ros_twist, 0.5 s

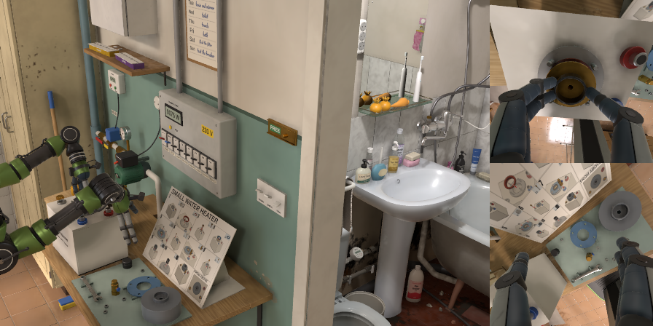R 524 -257 278, 34 -3 -94, -66 -72 -22, 126, tips 0 -76 146, 12 74 147, -12 74 147. L 551 94 249, 0 1 -100, -17 -99 -1, 42, tips 0 30 145, 12 -30 146, -12 -30 147. Base. Camera -408 -1610 1207, 68 62 -40, 67 -74 1

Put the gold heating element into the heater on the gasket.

right_twist: {linear: {x: 0.000, y: 0.000, z: 0.000}, angular: {x: 0.00, y: 0.00, z: 0.00}}
right_gripper: {position: 0.126}
right_thumb: {thumb_x: 0.000, thumb_y: 0.000, thumb_z: 0.000}
right_index: {index_x: 0.000, index_y: 0.000, index_z: 0.000}
right_middle: {middle_x: 0.000, middle_y: 0.000, middle_z: 0.000}
left_twist: {linear: {x: -0.001, y: 0.000, z: -0.027}, angular: {x: 0.00, y: 0.00, z: 0.00}}
left_gripper: {position: 0.027}
left_thumb: {thumb_x: 0.000, thumb_y: 0.000, thumb_z: 0.000}
left_index: {index_x: 0.000, index_y: 0.000, index_z: 0.000}
left_middle: {middle_x: 0.000, middle_y: 0.000, middle_z: 0.000}
cmd_vel: {linear: {x: 0.000, y: 0.000}, angular: {z: 0.000}}
